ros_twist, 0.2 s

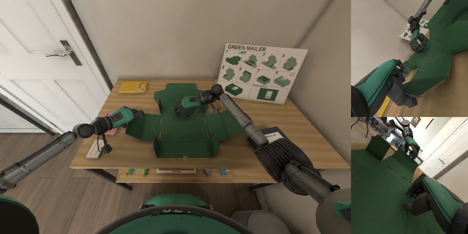R 538 -28 23, 1 33 -95, -2 95 33, 19, tips 15 30 124, 21 65 126, 4 65 125, -12 65 122, -28 67 109. L 471 196 55, 48 -22 -85, -50 73 -47, 30, tips 15 -16 107, 16 -78 108, 6 -44 74, -10 -40 66, -21 -39 60. Base. Head 1 45. Camera 119 1 519, 63 1 -77, 1 -100 0

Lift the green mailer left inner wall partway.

right_twist: {linear: {x: 0.000, y: 0.000, z: 0.000}, angular: {x: 0.00, y: 0.00, z: 0.00}}
right_gripper: {position: 0.036}
right_thumb: {thumb_x: 0.000, thumb_y: 0.000, thumb_z: 0.000}
right_index: {index_x: 0.000, index_y: 0.000, index_z: 0.000}
right_middle: {middle_x: 0.000, middle_y: 0.000, middle_z: 0.000}
right_ring: {ring_x: 0.000, ring_y: 0.000, ring_z: 0.000}
right_little: {little_x: 0.000, little_y: 0.000, little_z: 0.000}
left_twist: {linear: {x: 0.000, y: -0.086, z: 0.135}, angular: {x: -0.18, y: 0.00, z: 0.00}}
left_gripper: {position: 0.030}
left_thumb: {thumb_x: 0.000, thumb_y: 0.000, thumb_z: 0.000}
left_index: {index_x: 0.000, index_y: 0.000, index_z: 0.000}
left_middle: {middle_x: 0.000, middle_y: 0.000, middle_z: 0.000}
left_ring: {ring_x: 0.000, ring_y: 0.000, ring_z: 0.000}
left_little: {little_x: 0.000, little_y: 0.000, little_z: 0.000}
cmd_vel: {linear: {x: 0.000, y: 0.000}, angular: {z: 0.00}}
head: {pan: 0.00, tilt: 0.00}
